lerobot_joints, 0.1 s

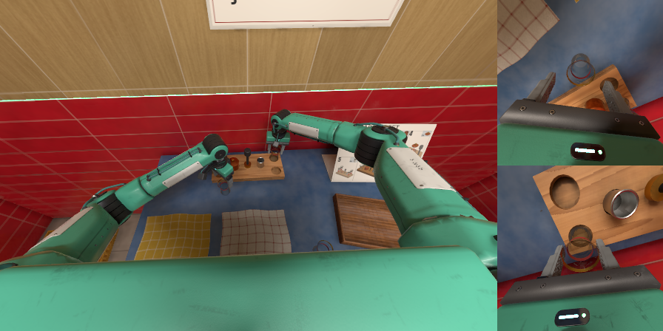R joints 73 22 -95 59 -98 72 -133, 721 -171 89, 0 0 -100, 13 99 0, 55. L joints 45 26 -61 101 51 -101 17, 533 94 126, 1 0 -100, 70 72 0, 84. Torso joints 829. Base. Camera 132 -3 752, 60 -3 -80, -4 -100 0
{"right_j1.pos": 73.0, "right_j2.pos": 21.7, "right_j3.pos": -95.3, "right_j4.pos": 59.1, "right_j5.pos": -98.3, "right_j6.pos": 71.8, "right_j7.pos": -132.8, "right_grip.pos": 50, "left_j1.pos": 44.9, "left_j2.pos": 25.6, "left_j3.pos": -61.0, "left_j4.pos": 101.5, "left_j5.pos": 50.8, "left_j6.pos": -101.1, "left_j7.pos": 16.8, "left_grip.pos": 76, "t1.pos": 829.0, "forward.pos": 0.0, "left.pos": 0.0, "turn_left.pos": 0.0}

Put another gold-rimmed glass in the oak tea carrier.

{"right_j1.pos": 72.6, "right_j2.pos": 21.4, "right_j3.pos": -95.3, "right_j4.pos": 58.4, "right_j5.pos": -98.4, "right_j6.pos": 71.4, "right_j7.pos": -133.2, "right_grip.pos": 41, "left_j1.pos": 44.9, "left_j2.pos": 25.6, "left_j3.pos": -61.0, "left_j4.pos": 101.5, "left_j5.pos": 50.8, "left_j6.pos": -101.1, "left_j7.pos": 16.8, "left_grip.pos": 76, "t1.pos": 829.1, "forward.pos": 0.0, "left.pos": 0.0, "turn_left.pos": 0.0}
